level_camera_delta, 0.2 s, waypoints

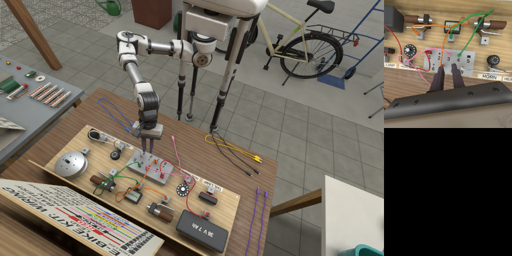R -130 688 346, -6 92 -39, -99 -2 10, 19. Base. Camera 1658, 7 83 56, 100 -9 0

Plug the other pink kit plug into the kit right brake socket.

R521480526530490498508 B500500500
